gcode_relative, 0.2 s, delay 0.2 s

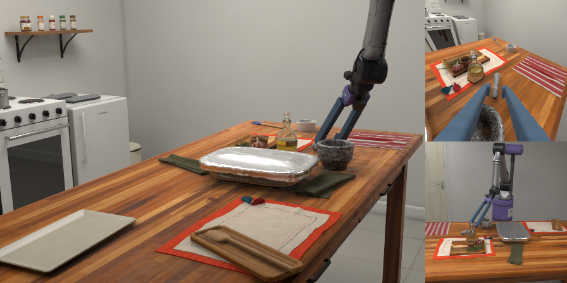R 185 -747 73, -4 -71 -71, -100 6 0, 46. Camera 1117 1059 532, -25 -94 -22, -97 26 -2

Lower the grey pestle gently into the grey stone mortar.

G91 G1 X-0.7 Y-15.3 Z-16.0 A0.0 B-0.1 C0.2 S46.0
